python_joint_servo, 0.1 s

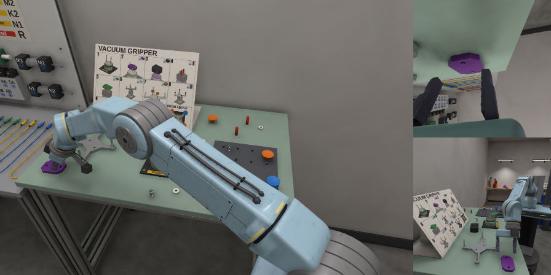R joints 10 69 4 50 11 39 -55, 844 -65 43, 50 18 -84, -35 94 0, 61. Torso joints 561. Base. Camera 149 261 651, 35 -70 -62, -89 -46 2
arm.servo_j([0.169, 1.210, 0.065, 0.874, 0.199, 0.683, -0.956])
arm.gripper.move(0.061)
torso.move(0.561)
base.move(0.000, 0.000, 0.000)

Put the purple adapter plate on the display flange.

arm.servo_j([0.151, 1.273, 0.044, 0.778, 0.180, 0.728, -0.941])
